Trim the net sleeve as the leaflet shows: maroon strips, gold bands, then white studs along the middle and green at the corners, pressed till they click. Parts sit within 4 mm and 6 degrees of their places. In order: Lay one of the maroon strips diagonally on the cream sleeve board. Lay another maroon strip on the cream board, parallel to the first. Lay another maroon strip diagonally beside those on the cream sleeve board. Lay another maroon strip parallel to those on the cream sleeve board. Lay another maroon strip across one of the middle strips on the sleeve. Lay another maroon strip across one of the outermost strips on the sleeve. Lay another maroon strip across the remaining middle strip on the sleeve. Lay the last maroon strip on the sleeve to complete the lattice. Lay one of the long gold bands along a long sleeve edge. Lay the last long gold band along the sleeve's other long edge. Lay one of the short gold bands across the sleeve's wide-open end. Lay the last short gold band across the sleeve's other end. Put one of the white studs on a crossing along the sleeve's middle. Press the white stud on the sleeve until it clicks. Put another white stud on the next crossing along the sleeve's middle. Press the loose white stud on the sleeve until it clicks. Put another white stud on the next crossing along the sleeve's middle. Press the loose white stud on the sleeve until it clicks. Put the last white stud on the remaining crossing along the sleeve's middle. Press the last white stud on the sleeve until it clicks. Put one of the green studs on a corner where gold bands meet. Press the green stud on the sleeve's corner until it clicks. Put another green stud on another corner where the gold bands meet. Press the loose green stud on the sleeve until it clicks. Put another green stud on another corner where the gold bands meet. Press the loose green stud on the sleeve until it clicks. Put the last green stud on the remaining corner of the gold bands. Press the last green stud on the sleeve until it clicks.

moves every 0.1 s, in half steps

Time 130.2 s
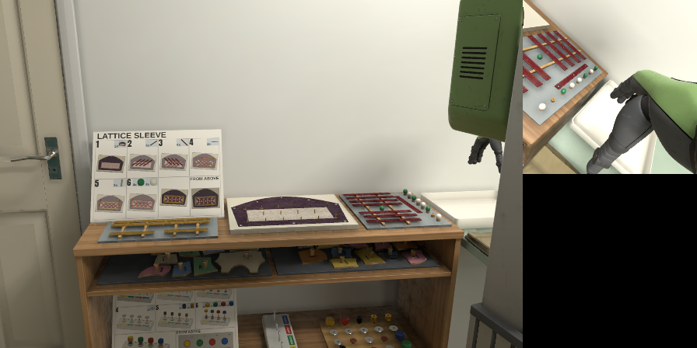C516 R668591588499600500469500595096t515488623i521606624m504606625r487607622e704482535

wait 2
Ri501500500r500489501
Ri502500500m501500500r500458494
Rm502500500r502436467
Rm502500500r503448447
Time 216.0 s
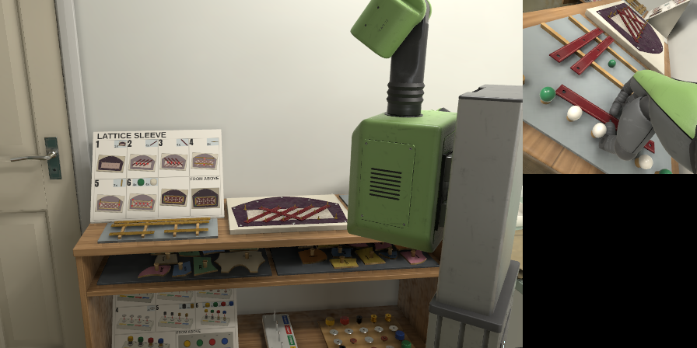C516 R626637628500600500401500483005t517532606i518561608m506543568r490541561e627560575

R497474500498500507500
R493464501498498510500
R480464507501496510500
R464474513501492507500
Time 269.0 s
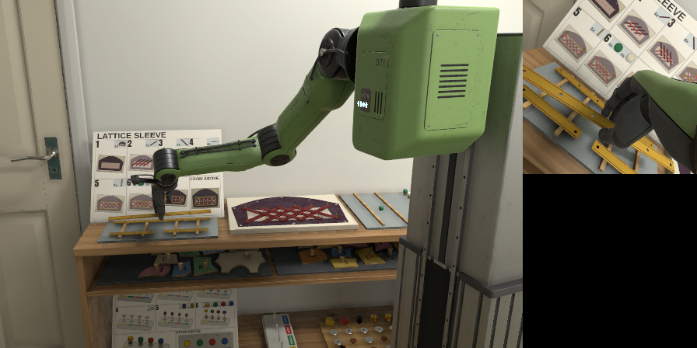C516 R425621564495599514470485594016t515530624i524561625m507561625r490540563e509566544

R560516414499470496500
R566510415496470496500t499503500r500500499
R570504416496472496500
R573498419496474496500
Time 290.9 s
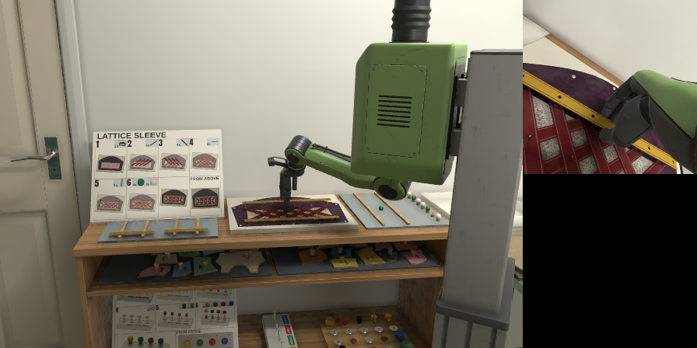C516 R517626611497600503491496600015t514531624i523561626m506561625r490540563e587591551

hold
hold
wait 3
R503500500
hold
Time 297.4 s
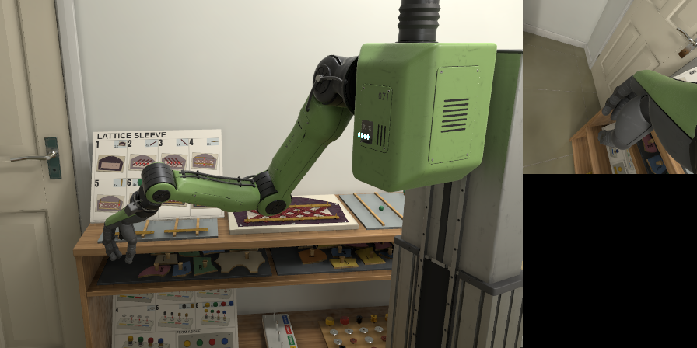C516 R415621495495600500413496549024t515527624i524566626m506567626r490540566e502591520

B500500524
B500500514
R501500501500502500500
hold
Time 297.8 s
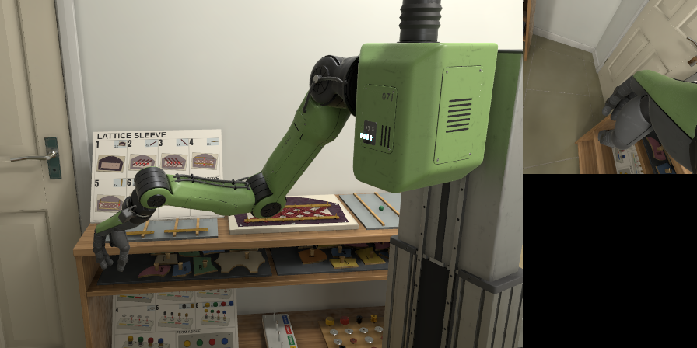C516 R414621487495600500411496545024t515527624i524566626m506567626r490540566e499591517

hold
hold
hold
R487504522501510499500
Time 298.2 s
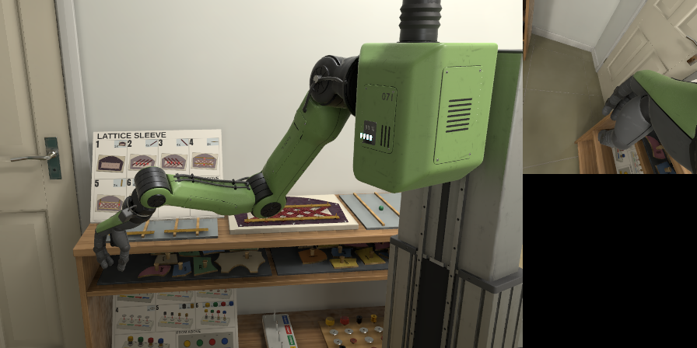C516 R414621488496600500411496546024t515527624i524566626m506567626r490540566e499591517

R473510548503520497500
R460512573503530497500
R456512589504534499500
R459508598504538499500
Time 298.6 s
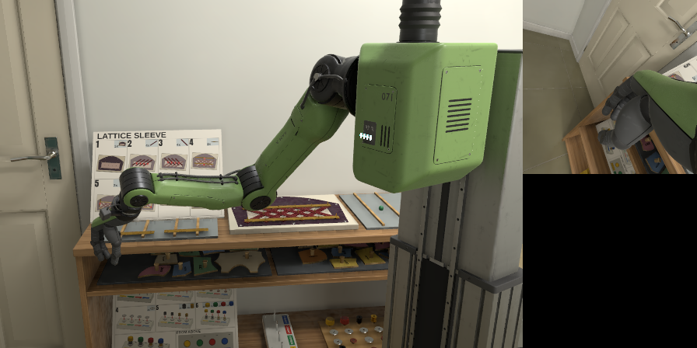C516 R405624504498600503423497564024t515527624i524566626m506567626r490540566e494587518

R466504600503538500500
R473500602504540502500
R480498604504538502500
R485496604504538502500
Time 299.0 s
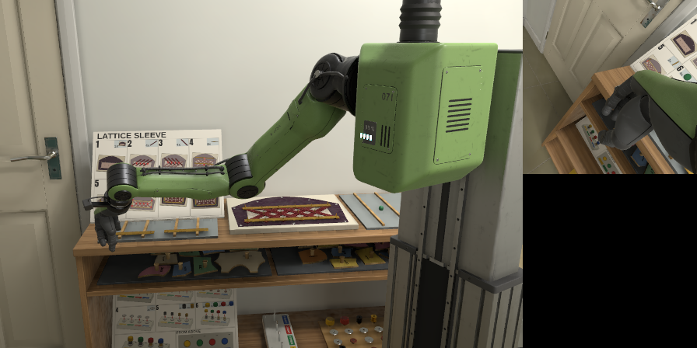C516 R399625524499600506444495583024t515527624i524566626m506567626r490540566e487580521

R490494603504538502500
R497490602504538502500
R504488601504538504500
R510488598504540504500
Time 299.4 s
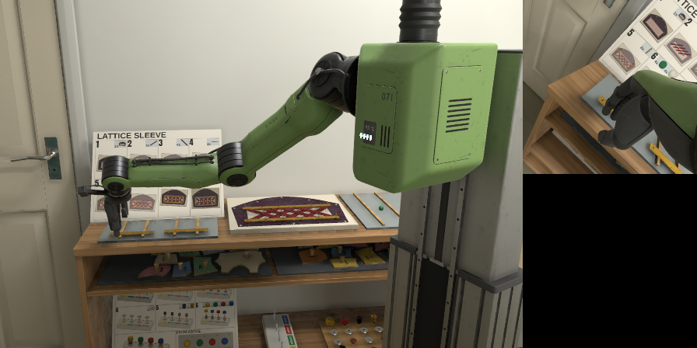C516 R398623546499600508469492595024t515527624i524566626m506567626r490540566e482573524

R514488594503538503500
R515488577503530503500
R514490555503522503500
R508494527501512501500
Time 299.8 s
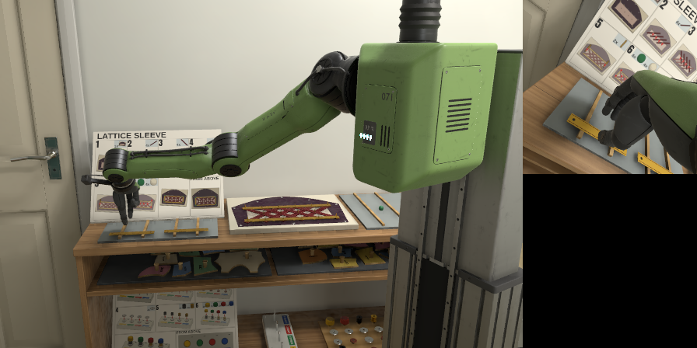C516 R401621560499600509489491599024t515527624i524566626m506567626r490540566e479568526

R505498509
hold
hold
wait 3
R500498497
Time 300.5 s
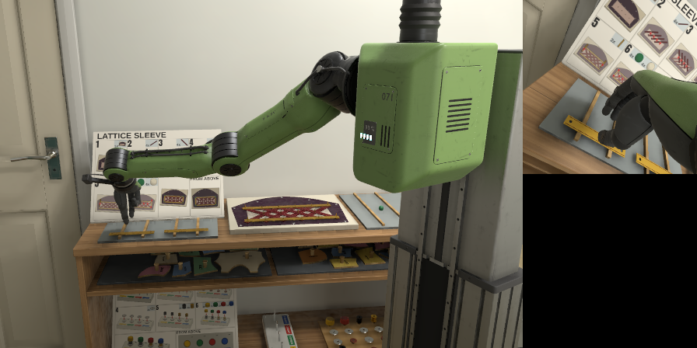C516 R401621561499600509490491599024t515527624i524566626m506567626r490540566e479567527

hold
hold
hold
R500516500497500500500
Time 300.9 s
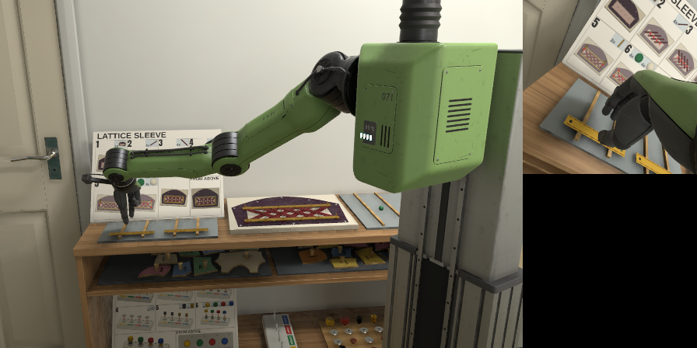C516 R401621561499600509490491599024t515527624i524566626m506567626r490540566e479567527

R501534501494500500500
R501544501494498500500
R501542501494498500500
R501532501
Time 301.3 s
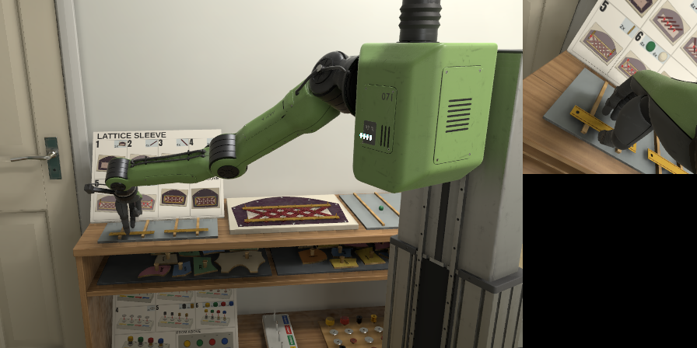C516 R401630561500600505489495599024t515527624i524566626m506567626r490540566e477568524

R500522500496500501500
R501516499497500500500
R501512499497500500500
R500506500
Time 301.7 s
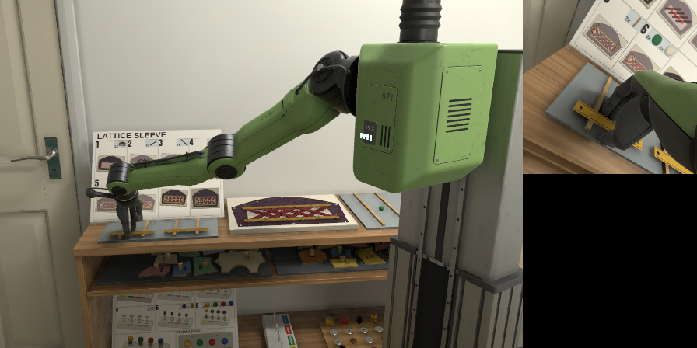C516 R401633561500600503489497599024t514527624i524566626m506567626r490540566e476568522

R500504500
Rt501500500
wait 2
Rt501505500i500493499m500494499
Rm500494500
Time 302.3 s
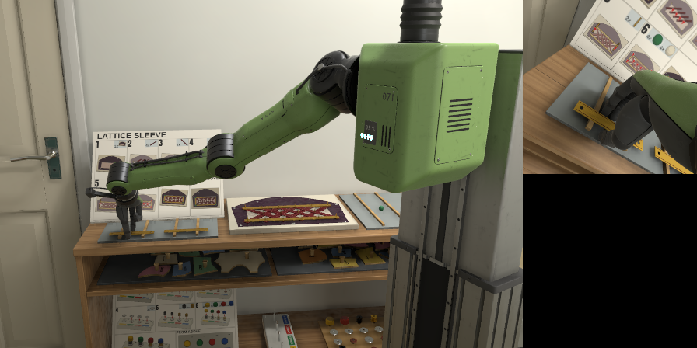C516 R401633561499600503489497599020t514528624i524563625m506564625r490540566e476568522

Ri500494500
Rt501505500i500496500m500495500
Rt501500500i500501500m500495500
Rt502504499i500499499m500498499
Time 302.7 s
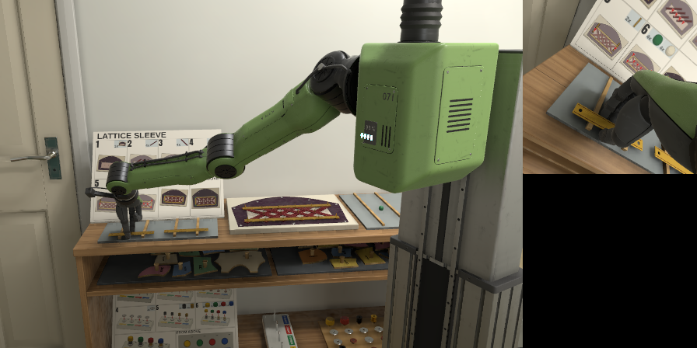C516 R401633560499600503489497599016t514529625i524560625m506560626r490540566e476568522

Rm500500499r500500499
Rr500500498
Rt501504499r500500497
hold
hold
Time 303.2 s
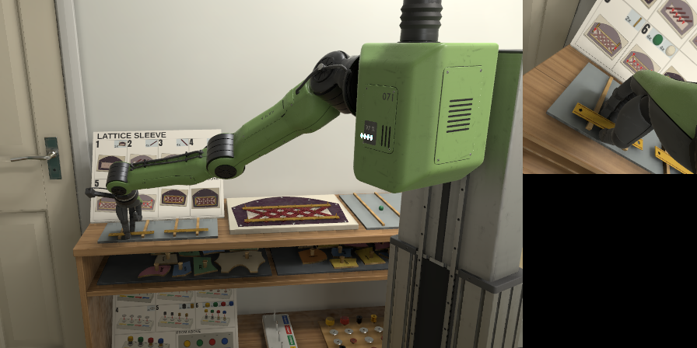C516 R401633560499600503489497599016t514530624i524560625m506561625r490540563e476568522

R501500501
R501490501e501488501
R501476501e501474501
R503460500e501462501
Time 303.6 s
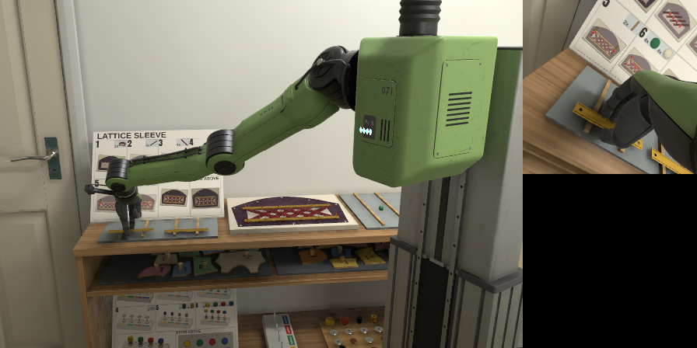C516 R401630561500600503489497599016t514530624i524560625m506561625r490540563e476565522

R504448499e501456501
R503442500e500452503
R500446500e499452501
R500450500e500452500
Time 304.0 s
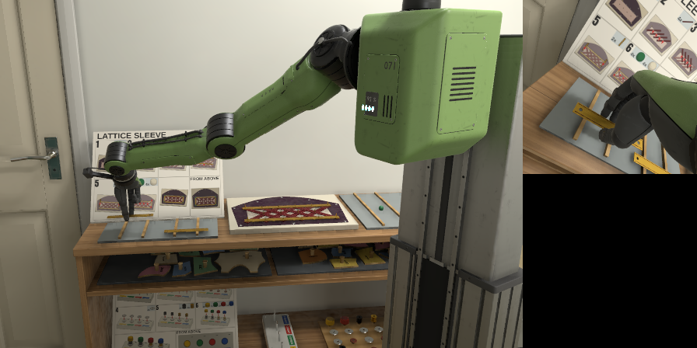C516 R401618561500600503489497599016t514530624i524560625m506561625r490540563e476555523

R501454499e499454499
R501452499e500454500
R503452500e500454500
R503450500e500454500
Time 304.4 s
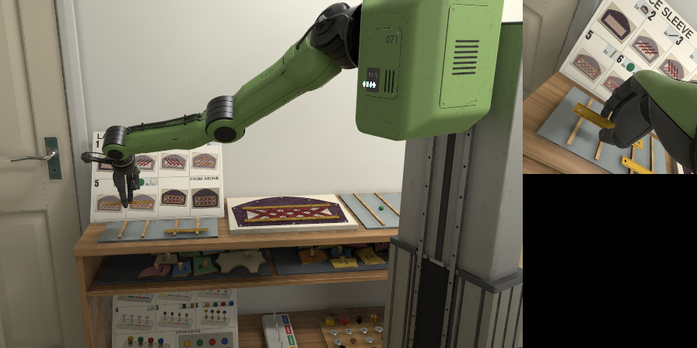C516 R401608561500600504489496599016t514530624i524560625m506561625r490540563e476545523

R503452500e500454500
R501454499e499454499
R501460499e497454497
R501468499e499458496
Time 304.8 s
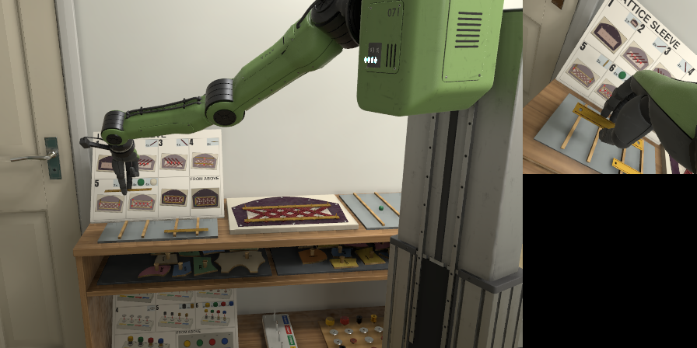C516 R401599561500600503489497599016t514530624i524560625m506561625r490540563e476536522

R500480500e497474497
hold
hold
hold
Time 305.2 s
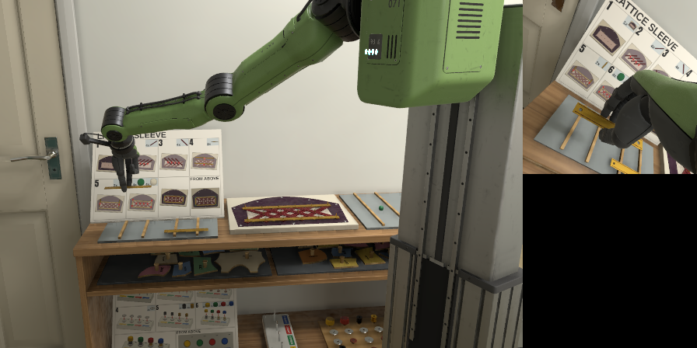C516 R401598561500600503489497599016t514530624i524560625m506561625r490540563e476532522

R500498500
hold
R504502507503498500500
R507512526507490502500
R511522546512482505500
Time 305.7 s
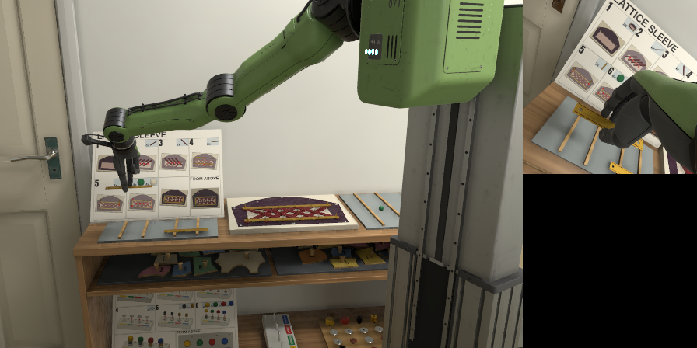C516 R402599563499600505486495599016t514530624i524560625m506561625r490540563e477533523

R518528562517474507500
R522526566519470507500
R525524561518466505500
R524520551517464504500
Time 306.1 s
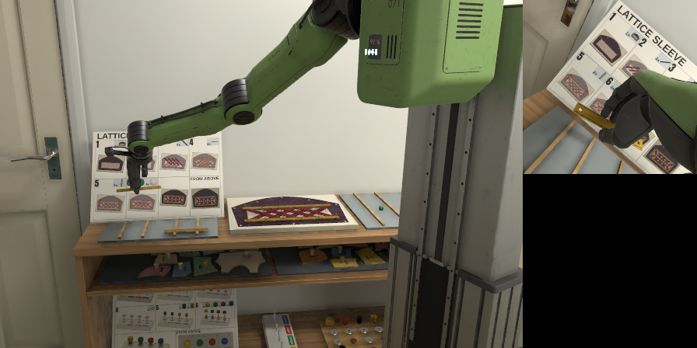C516 R406605576493598517467482592016t514530624i524560625m506561625r490540563e487536532

R523518544515464502500
R523516538514464501500
R526514533511464501500
R527514524509464498500
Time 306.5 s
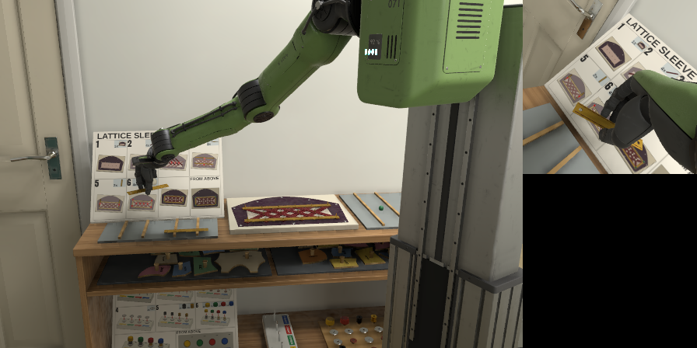C516 R410608585486596524444472578016t514530624i524560625m506561625r490540563e497536541

R530514519507464496500
R530514513506462495500
R534516508505462493500
R538516504503464492500
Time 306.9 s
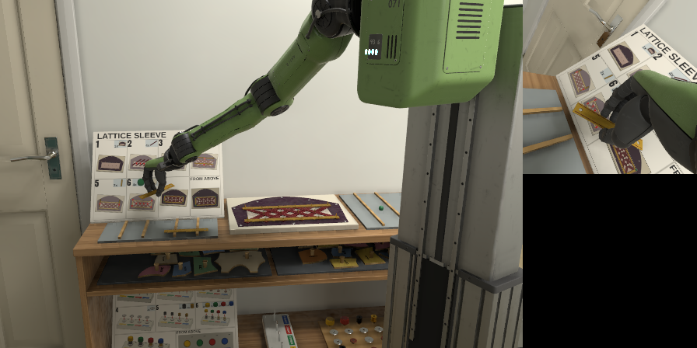C516 R417611588483595525425471559016t514530624i524560625m506561625r490540563e505533549

R541518498502464490500
R547516496499464490500
R551518492498464489500
R557518489497464487500
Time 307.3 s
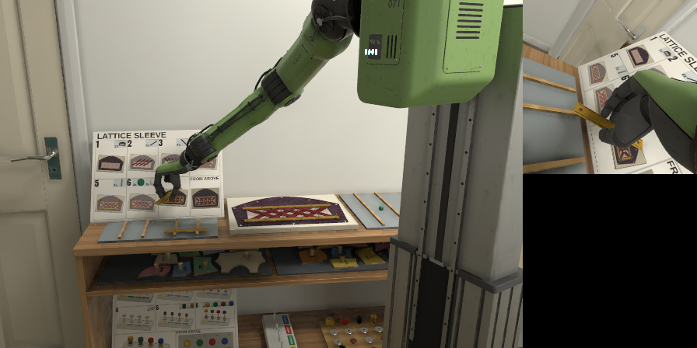C516 R426615588484597521410477537016t514530624i524560625m506561625r490540563e512528555

R562518485497464484500
R567518486495466483500
R570516486493468483500
R576514483491468481500
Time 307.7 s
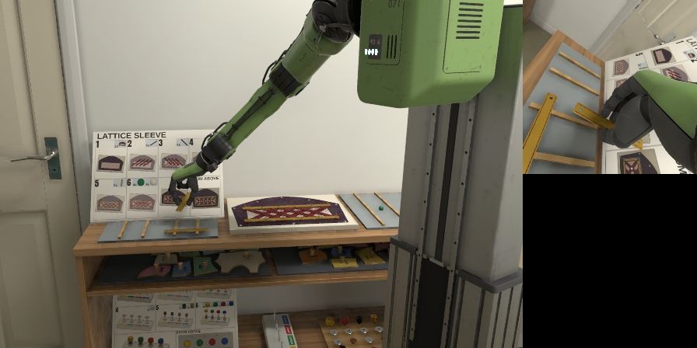C516 R440619585491599514402489514016t514530624i524560625m506561625r490540563e517522560

R580512482490468480500
R585510484489470478500
R589506483489472478500
R583504485489474478500
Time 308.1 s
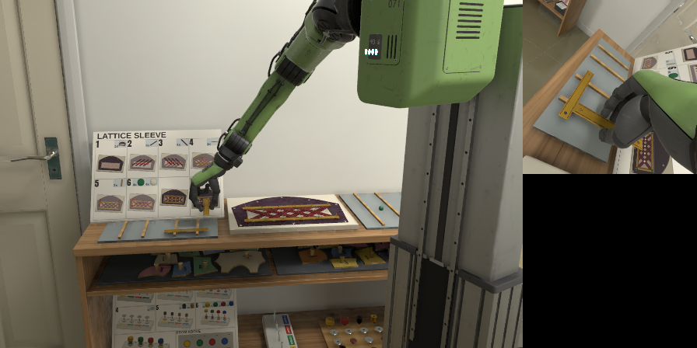C516 R458621581503600506400504492016t514530624i524560625m506561625r490540563e521515564

R569500487490480482500
R546498491492488488500
R520498496
hold
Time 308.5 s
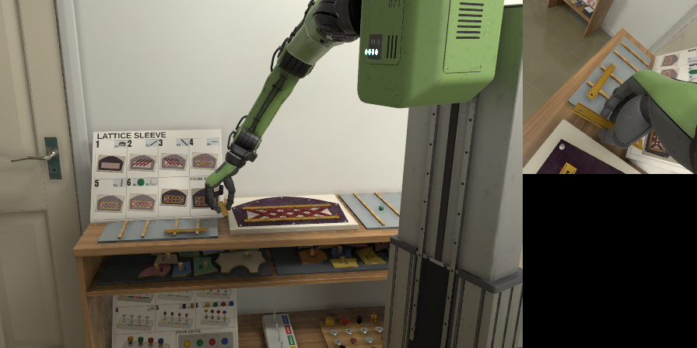C516 R469621579512599502402512481016t514530624i524560625m506561625r490540563e522511566

hold
hold
hold
B500500496
B500500483
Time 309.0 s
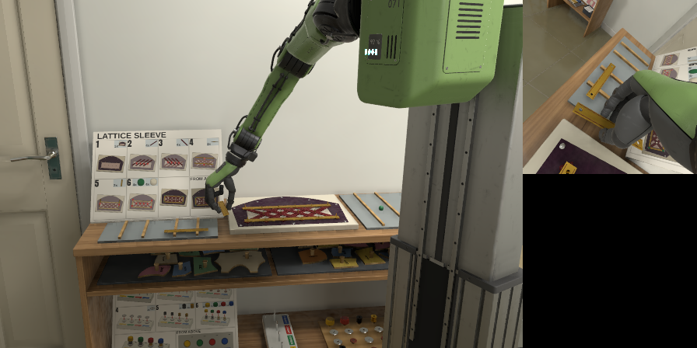C516 R469621580512599502402512482016t514530624i524560625m506561625r490540563e522511566

B500500466
R504500502 B500500456
B500500459
B500500475
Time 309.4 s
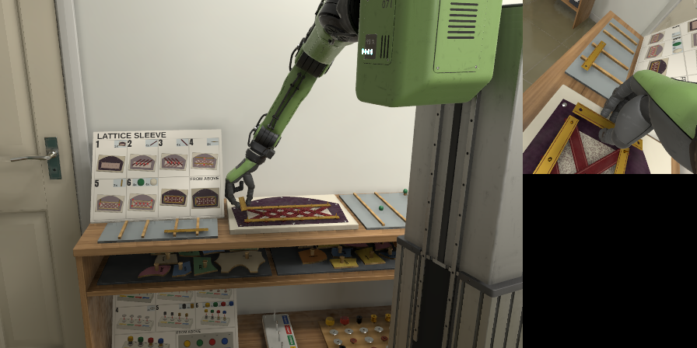C516 R484621591512599500401512493016t514530624i524560625m506561625r490540563e534511571

hold
R495498494
R496498496
hold
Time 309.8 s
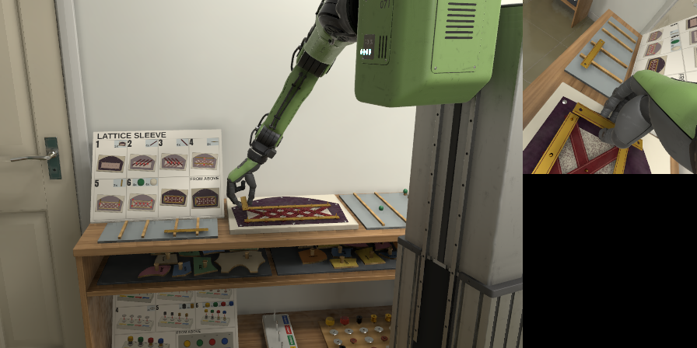C516 R484621591512599500401512494016t514530624i524560625m506561625r490540563e535511572

hold
R503500500
R504508499501500501500
R509516498502500506500
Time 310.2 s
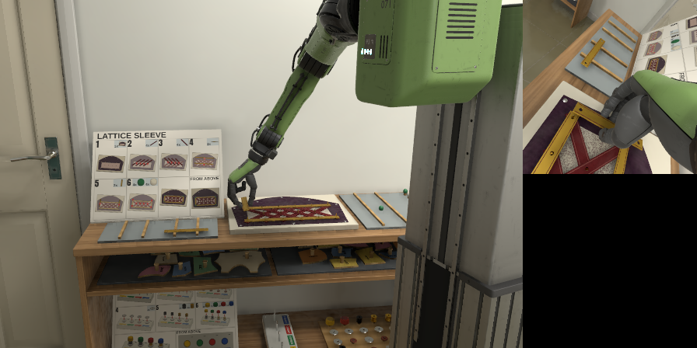C516 R485622591511599501401511494016t514530624i524560625m506561625r490540563e536511571

R510522499502500509500
R510522499501500510500
R504516499
R501506499
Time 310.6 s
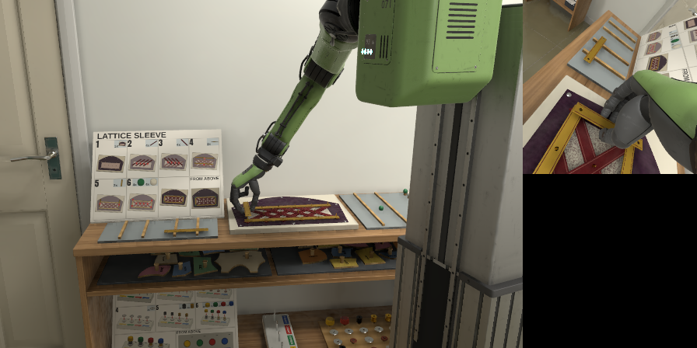C516 R486626591506600501400506494016t514530624i524560625m506561625r490540563e540517569

hold
hold
R499502499499500501500
R499504499500500503500
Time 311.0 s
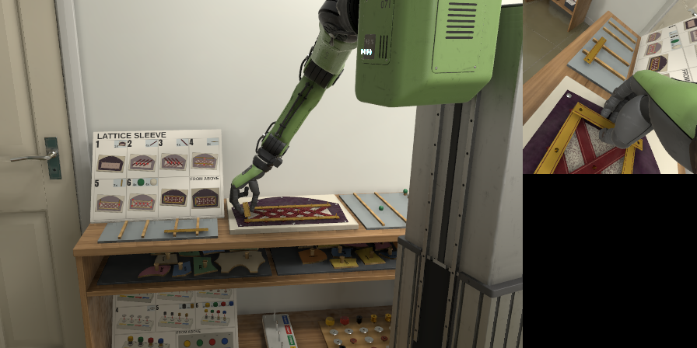C516 R486627591505600501400505494016t514530624i524560625m506561625r490540563e540518569

R500506497498500504500
R500508497498500504500
R500508500501500504500
R500508500501500504500
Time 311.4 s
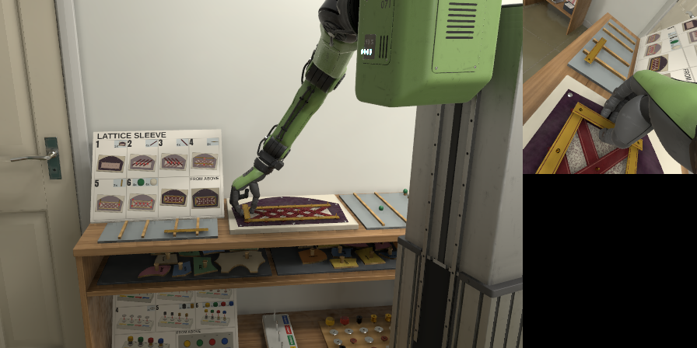C516 R486628591503600501400503494016t514530624i524560625m506561625r490540563e541521568

R501508499
R501506499500500503500
hold
hold
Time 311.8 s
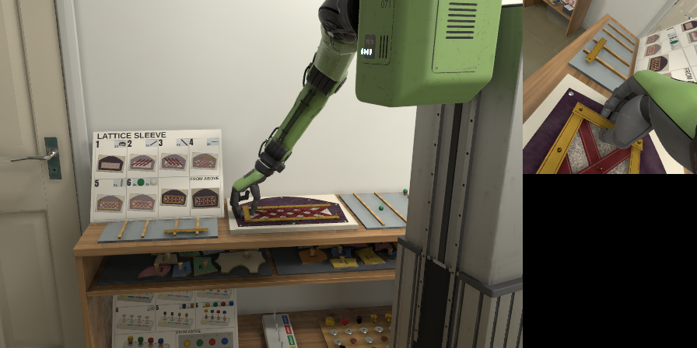C516 R486629591501600500400501493016t514530624i524560625m506561625r490540563e542523567

R500500500
hold
Rt500502500
Rt500501500i500499500
Rt500499500i500501500m500501500
Rt500498500i500503500m500503500
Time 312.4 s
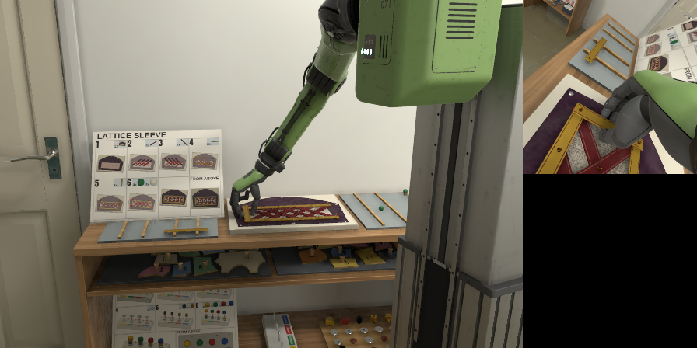C516 R486629591501600500400501493017t514529624i524561625m506561625r490540563e542523567

Rt500497500i500504500m500504500
Ri500504500m500504500
Rt501499500i500503500m500503500r500500502
hold
Ri500501500r500500503
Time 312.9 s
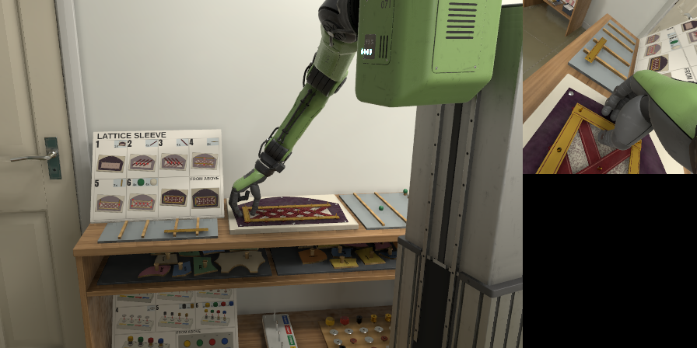C516 R486629591501600500400501493024t515527624i524565625m506566625r490540564e542523567

R500496500
R500490500499498499500
R500484500497494497500
R499480499497492497500
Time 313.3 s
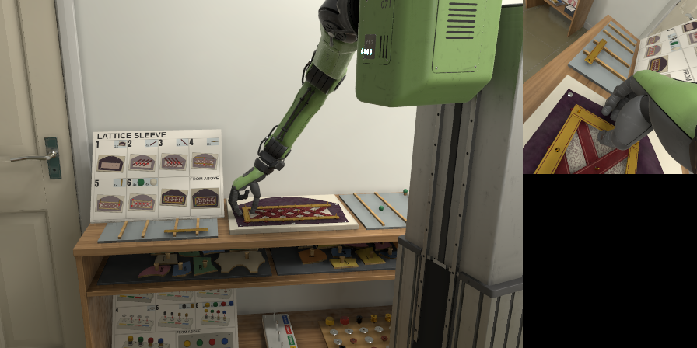C516 R486628591502600500400502492024t515527624i524566625m506566625r490540566e541521568

R493476501497492497500
R484472503497492497500
R467476505501498501500
R444484509507506505500
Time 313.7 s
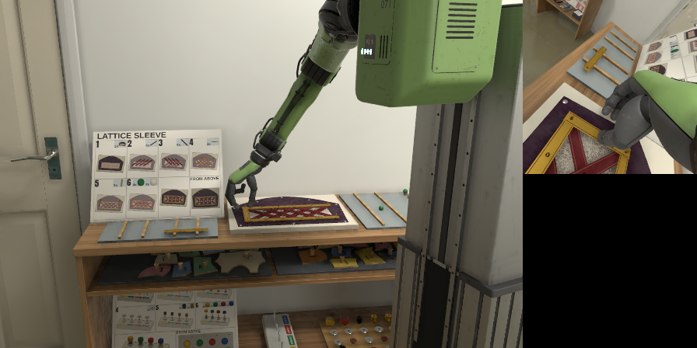C516 R482623591503600499401503487024t515527624i524566625m506566625r490540566e537516570

R420482515512516511500
R402476520515522514500
R400476519513528515500
R408478517512532516500
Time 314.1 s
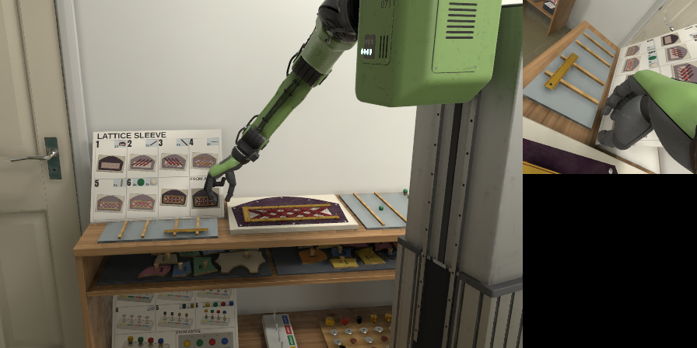C516 R464618595495600508400495502024t515527624i524566625m506566625r490540566e531517569

R426484513510536515500
R444492509506538513500
R460504503503538513500
R470512497501538510500
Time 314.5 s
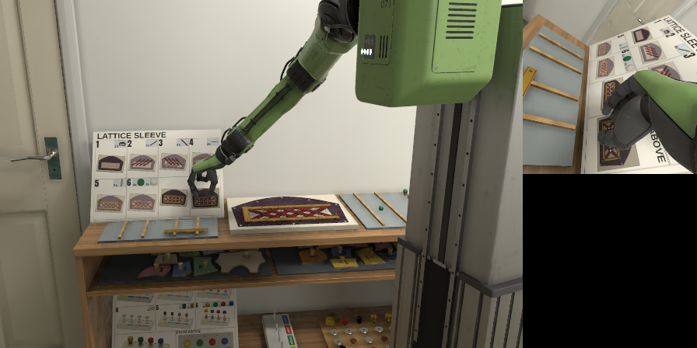C516 R451616597489598515405485528024t515527624i524566625m506566625r490540566e529522566

R481518490499538508500
R487520485498538507500
R488520481497540505500
R489518478497540505500
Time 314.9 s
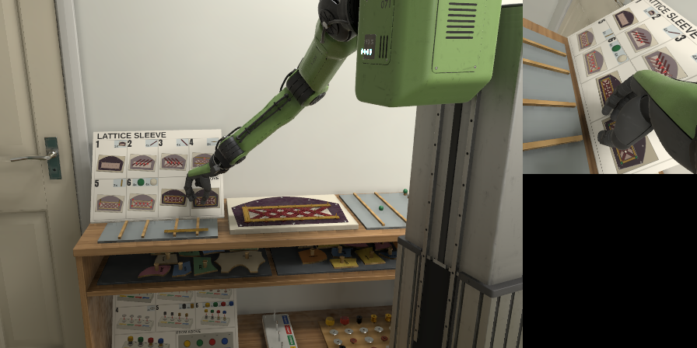C516 R447620595489598516417482553024t515527624i524566625m506566625r490540566e528530562

R486514475497538505500
R485510474497538505500
R482502473497540505500
R480496472497540505500
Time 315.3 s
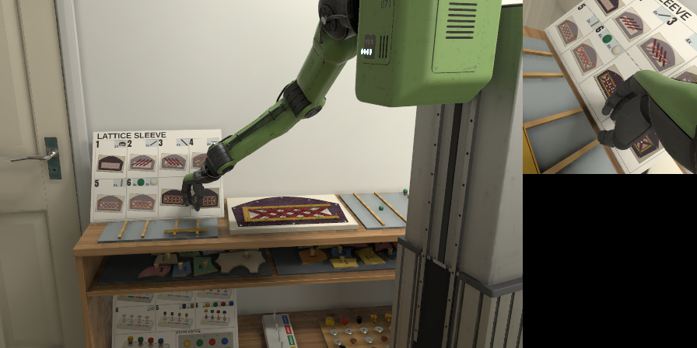C516 R444623589490598516437481575024t515527624i524566625m506566625r490540566e525537556

R481492466497538503500
R484492464497538503500
R487494458494540502500
R489494451493540501500
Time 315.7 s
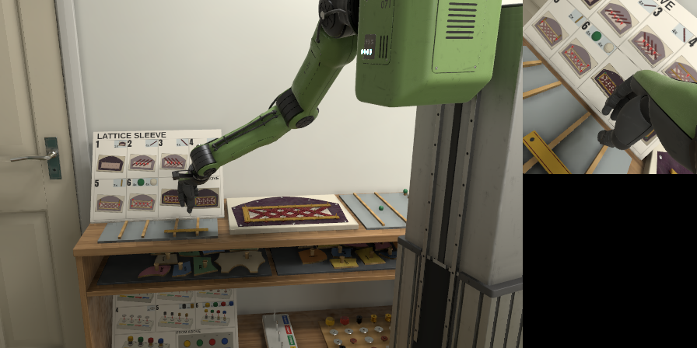C516 R441621582492598516461483590024t515527624i524566625m506566625r490540566e520543550

R494498439493538498500
R498500432492536497500
R502500439492530497500
R501500453495522497500
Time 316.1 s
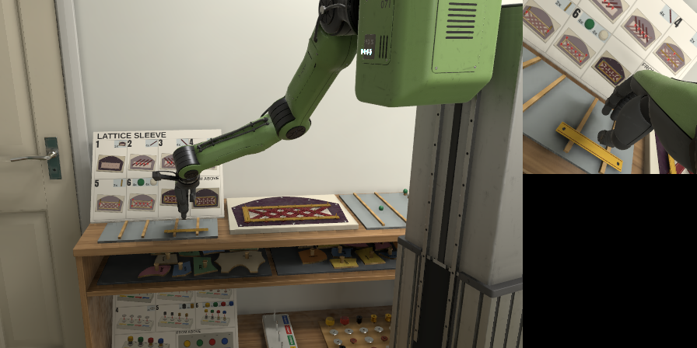C516 R440621569497599511485489598024t515527624i524566625m506566625r490540566e515548542

R502500475496512498500
R499500490499504499500
hold
hold
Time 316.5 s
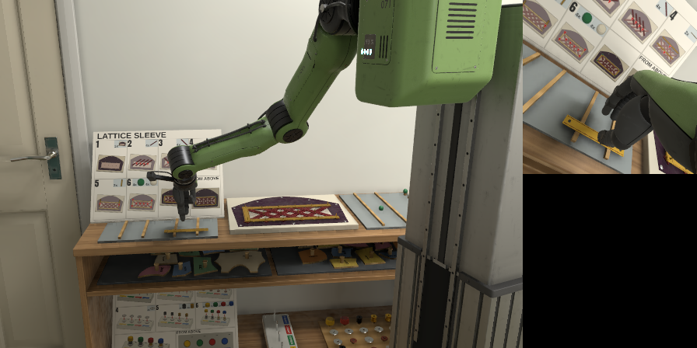C516 R440621565499600509490491599024t515527624i524566625m506566625r490540566e514549540

hold
hold
R500512500497500500500
R499524501
R499530501494500500500
